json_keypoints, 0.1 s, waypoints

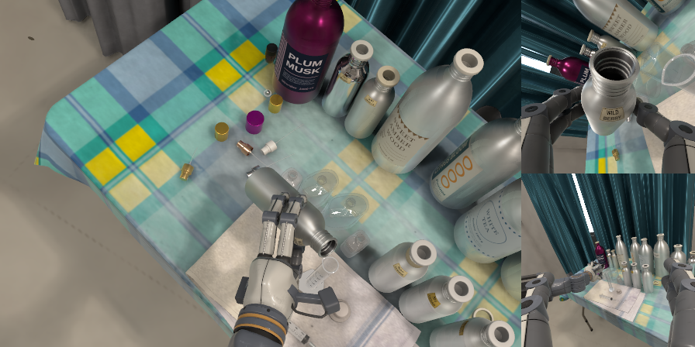R 490 -403 394, 78 63 -7, 60 -77 -21, 126, tips 0 -75 146, 12 74 147, -12 74 147. L 798 5 154, 85 42 -31, -8 -48 -87, 48, tips 0 33 145, 12 -32 147, -12 -34 147. Camera 575 -61 830, 32 20 -93, 71 -70 10
{"right": {"points": [396.6, -478.0, 402.5, 445.5, -346.4, 409.0, 533.8, -458.9, 379.0], "thumb": [0.0, -74.9, 145.6], "index": [11.5, 73.6, 146.7], "middle": [-11.5, 73.6, 146.7]}, "left": {"points": [695.8, -45.4, 191.2, 795.8, -11.7, 124.7, 801.0, 21.2, 184.1], "thumb": [0.0, 32.6, 145.2], "index": [11.5, -31.8, 146.7], "middle": [-11.5, -33.8, 146.7]}}

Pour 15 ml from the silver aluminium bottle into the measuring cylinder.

{"right": {"points": [396.6, -477.3, 402.9, 445.5, -345.8, 409.4, 533.8, -458.3, 379.6]}, "left": {"points": [695.5, -54.5, 179.9, 797.0, -7.0, 129.4, 799.7, 10.7, 180.1], "thumb": [0.0, 8.0, 137.7], "index": [11.5, -12.8, 141.7], "middle": [-11.5, -13.9, 142.5]}}
